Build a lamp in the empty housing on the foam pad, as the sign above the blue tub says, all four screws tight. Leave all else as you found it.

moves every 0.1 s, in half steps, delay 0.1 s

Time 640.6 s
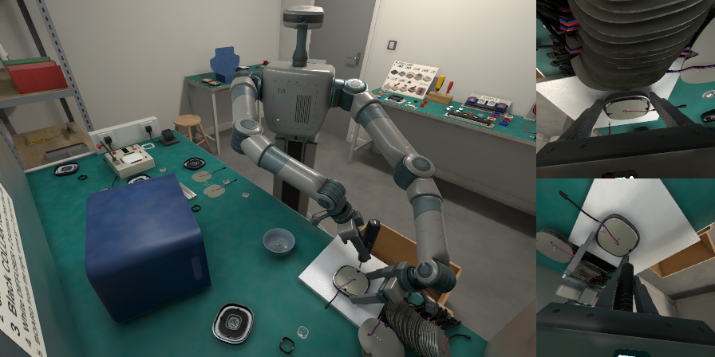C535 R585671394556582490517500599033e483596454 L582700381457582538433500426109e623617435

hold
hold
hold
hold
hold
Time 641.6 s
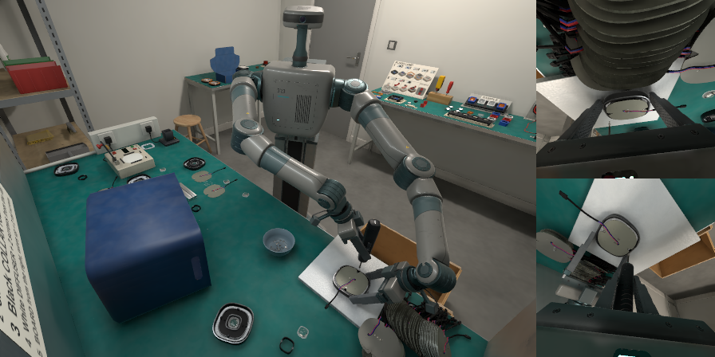C535 R585671394556582490517500599033e483596454 L582700381457582538433500426109e623617435

R495518498
R495524498
R496522500
R496516501
R497510503
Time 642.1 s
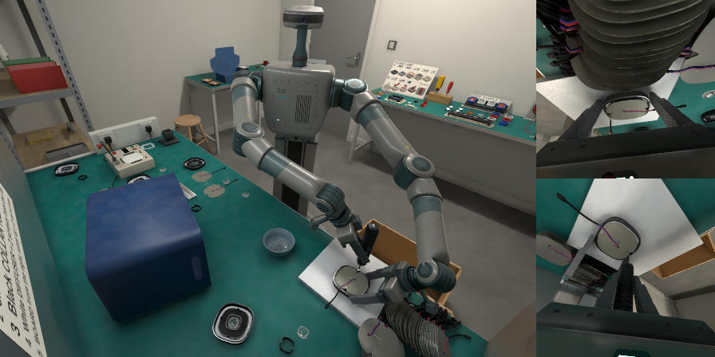C535 R584675393556582490517500599033e484599455 L582700381457582538433500426109e623617435

R498506505
hold
R497502503
hold
hold
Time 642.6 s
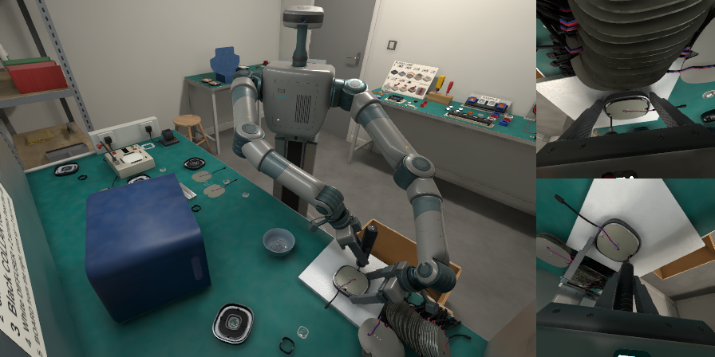C535 R584677393556582490517500599033e484600455 L582700381457582538433500426109e623617435

R499502503
hold
hold
hold
R499500503
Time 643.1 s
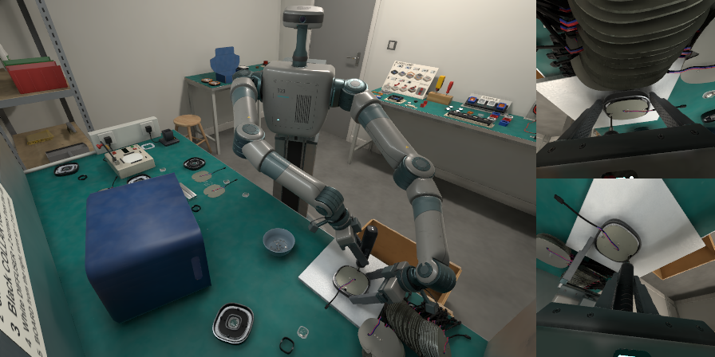C535 R584677393556582490517500599033e485601455 L582700381457582538433500426109e623617435

R497502503
hold
hold
R499502503
hold
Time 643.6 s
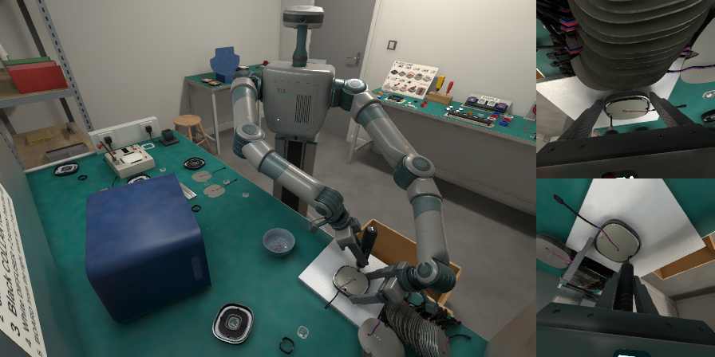C535 R584677393556582490517500599033e484601455 L582700381457582538433500426109e623617435

hold
R499502503
R497504503
hold
hold
R497504503
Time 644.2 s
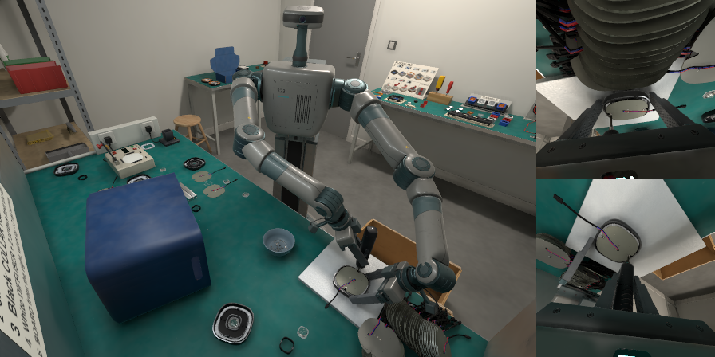C535 R584678393556582490517500599033e485601455 L582700381457582538433500426109e623617435

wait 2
R499492503
R497480503
R496462506496496501500
R493448509487488501500
R491454510471472499500
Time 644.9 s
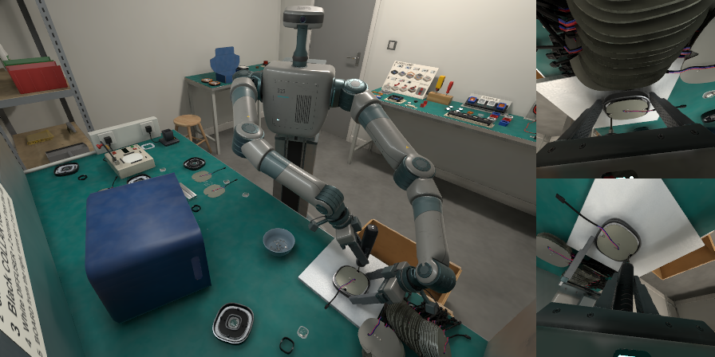C535 R584675393556582490516501599033e484600455 L582700380457582538433500426109e623617435

R489470511458458497500
R489488511449448497500
R490496513445444496500
R490502513443442497500
R489506515441442498500
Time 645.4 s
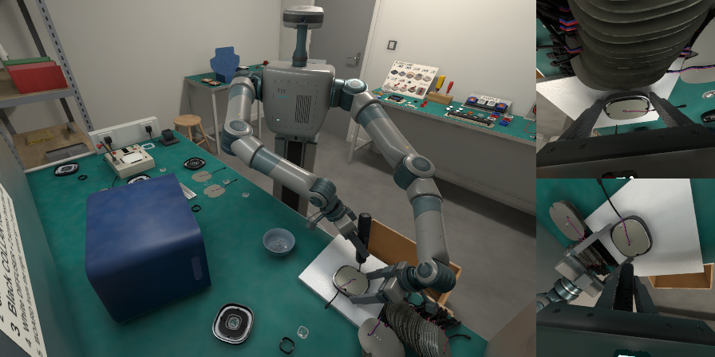C535 R582671395561578483486531594033e475597454 L582700381457582538433500425109e623617435

R489506515441440498500
R487506516441442498500
R488508518443442497500
R488508518443442497500
R486508519441442498500
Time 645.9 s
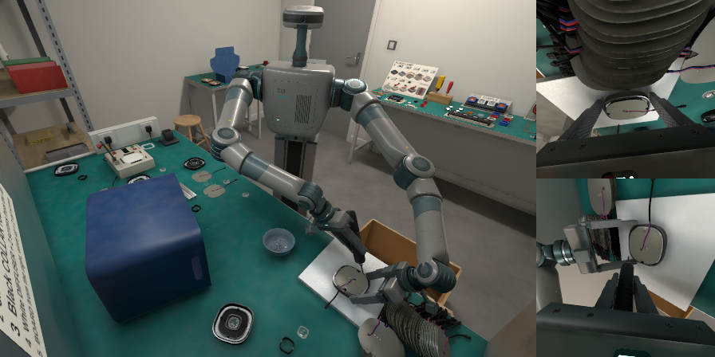C535 R580673397570569480453565560033e465605456 L582700381457582538433500425109e623617435

R488506518441442498500
R486508519441442498500
R488508520441440498500
R487508520441440498500
R487508522441440498500
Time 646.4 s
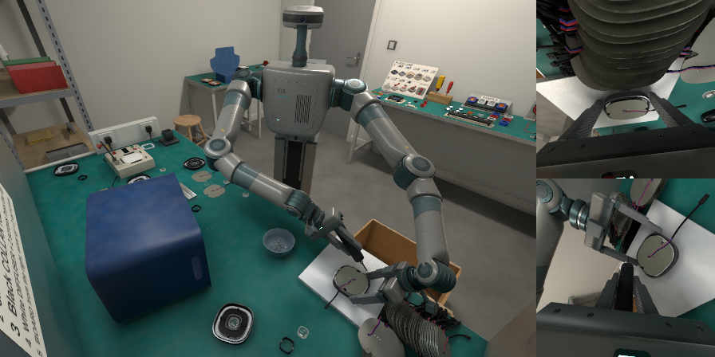C535 R578676400578560484440580507034e458617460 L582700381457582538433500425109e623617435

R487510522441442498500
R485510521441442498500
R485510521441442498500
R485510521441440498500
R486510523441440498500
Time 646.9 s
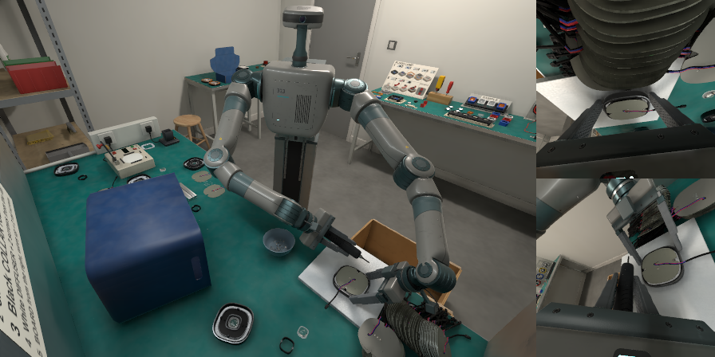C535 R575678404583555494450571452034e456629465 L582700381457582538433500425109e623617435

R486510523441440498500
R484512524441442498500
R483512522441442498500
R483512522441440498500
R485512521439440499500
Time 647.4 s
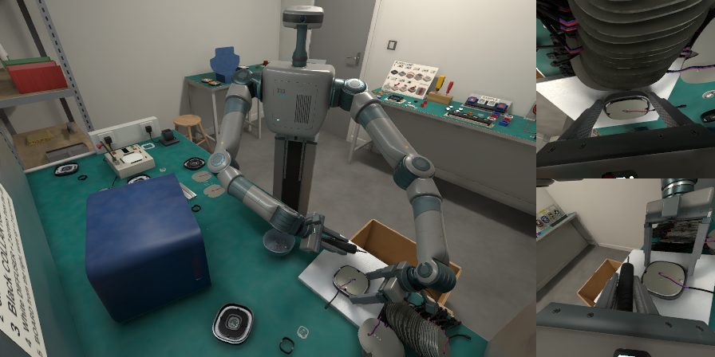C535 R572681408584553506479543412034e459635468 L582700381457582538433500425109e623617435

R485514521441440498500
R486518519444444499500
R485530517454454499500
R488542513468468500500
R491546510480482499500
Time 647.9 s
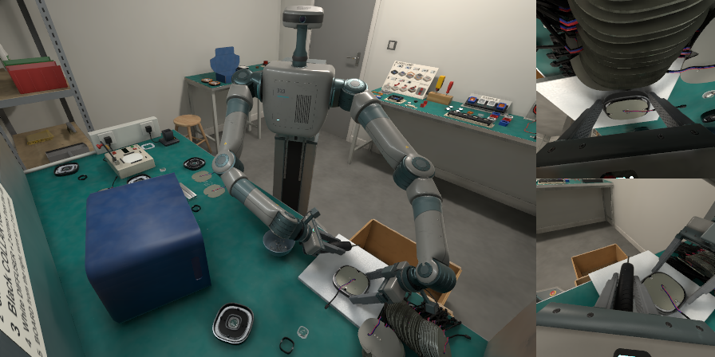C535 R570686411580557517516506402034e464635467 L582700381457582538433500425109e623617435

R494542507
R495526504
hold
hold
hold
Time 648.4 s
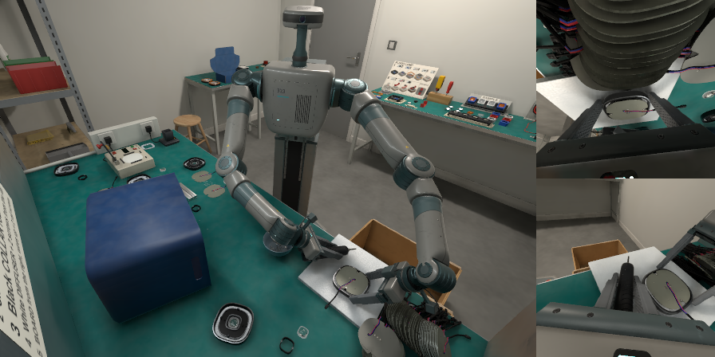C535 R569693412580558518522500402034e466638469 L582700381457582538433500425109e623617435

hold
hold
hold
hold
hold
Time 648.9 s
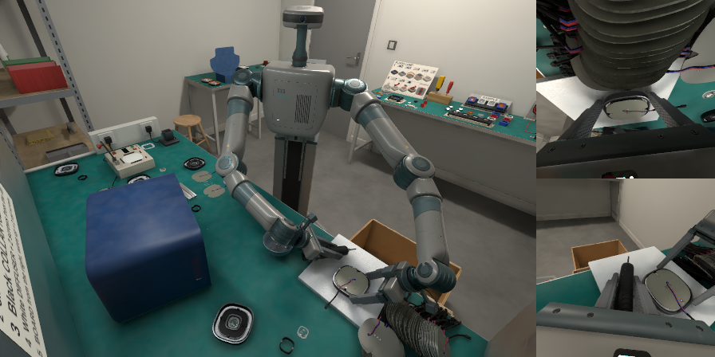C535 R569693412580558518522500402034e466638469 L582700381457582538433500425109e623617435

hold
hold
hold
hold
hold
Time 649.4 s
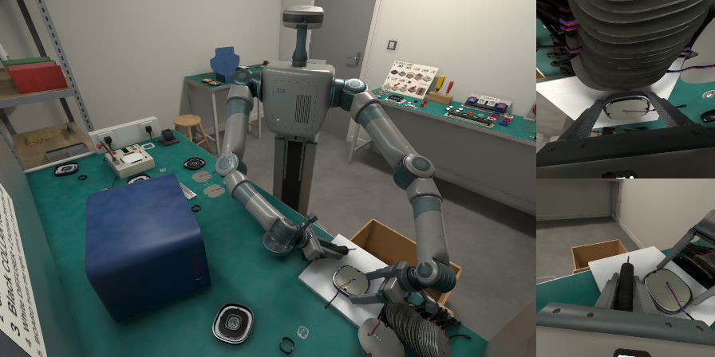C535 R569693412580558518522500402034e466638469 L582700381457582538433500425109e623617435

hold
hold
hold
hold
hold
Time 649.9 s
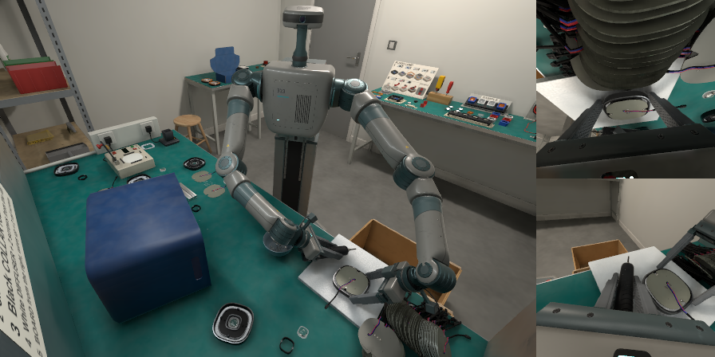C535 R569693412580558518522500402034e466638469 L582700381457582538433500425109e623617435

hold
hold
hold
hold
hold
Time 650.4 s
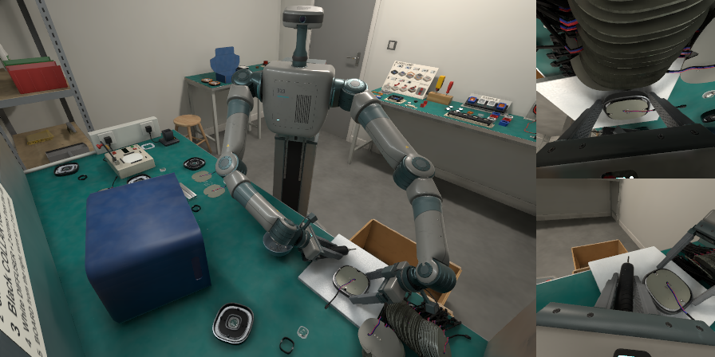C535 R569693412580558518522500402034e466638469 L582700381457582538433500425109e623617435

hold
hold
hold
hold
hold
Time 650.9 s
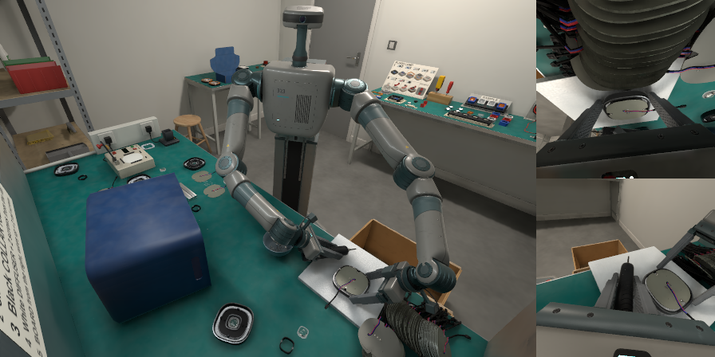C535 R569693412580558518522500402034e466638469 L582700381457582538433500425109e623617435

hold
R498510501498498501500 L500496504500500500519
R497524497
R497530499
R497528499499500503500
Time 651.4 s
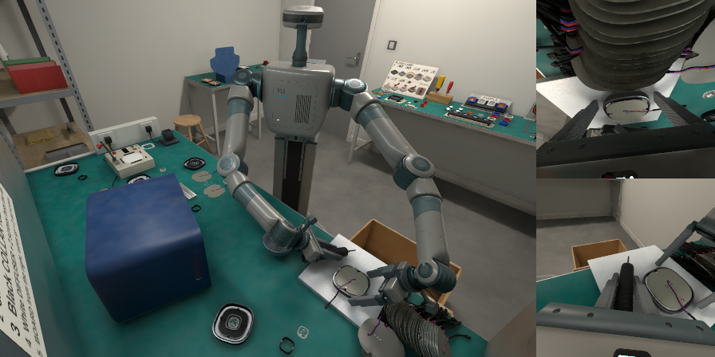C535 R569695412579558518523500403034e468638469 L582700381457582538433500425128e623617435

R498520501
R498512501 L498496505
R499506503
hold
hold
